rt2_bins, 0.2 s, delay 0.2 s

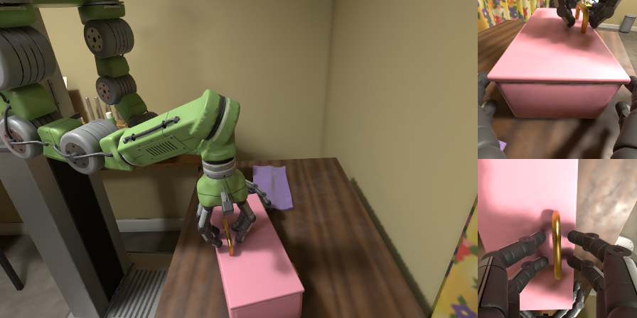R 508 -313 101, 0 0 -100, -95 -31 0, 26, tips 18 -21 146, 18 21 147, -18 20 147, -18 -20 146. L 505 -176 43, 29 -89 -35, -95 -31 0, 126, tips 18 86 139, 18 -86 139, -18 -86 139, -18 86 139. Base. Camera 607 -758 512, -12 88 -47, 99 10 -7

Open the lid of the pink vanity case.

0 128 128 128 128 128 128 221 128 132 128 128 124 128 128 123 128 128 133 128 128 128 128 128 128 128 0 128 120 134 128 136 134 128 135 133 128 119 134 128 128 128
